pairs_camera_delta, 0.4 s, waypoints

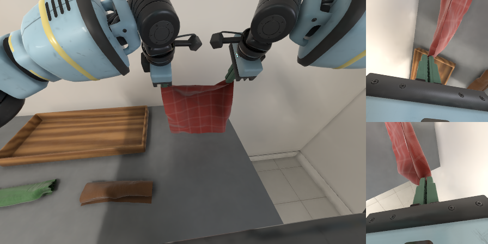R 152 -144 449, -7 25 97, -10 -97 24, 3. L -60 -124 432, -6 25 97, 9 97 -24, 2. Base. Head -7 45. Camera 510, 0 -71 -70

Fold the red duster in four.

R: position x=+11 y=+49 z=+4 rotation rx=-3.7 ry=+0.3 rz=-0.3 grip=+1 | L: position x=-1 y=+47 z=+3 rotation rx=-3.8 ry=+0.3 rz=-0.4 grip=+1 | base forward=+0 left=+0 turn_left=+0.0 | head pan=+0.1 tilt=+0.0
